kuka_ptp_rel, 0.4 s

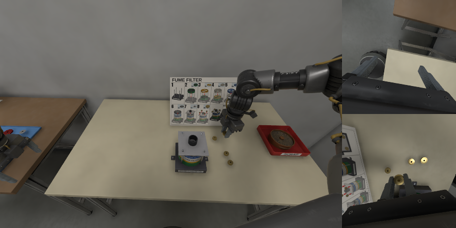R joints 104 51 -123 107 -66 2 -125, 479 -387 973, 0 0 -100, -100 1 0, 25. L joints 109 57 -122 96 -73 8 21, 501 470 1012, 0 0 -100, 96 -28 0, 110. Torso joints 818. Base. Camera 130 -20 1518, 70 -17 -69, -24 -97 0

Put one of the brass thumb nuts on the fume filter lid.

R: PTP_REL {A1 7.62, A2 -6.01, A3 3.91, A4 4.30, A5 -5.45, A6 7.01, A7 -11.66}
R: GRIP(15.4)
L: PTP_REL {A1 -0.15, A2 -0.01, A3 -0.04, A4 -0.20, A5 0.14, A6 0.00, A7 -0.16}
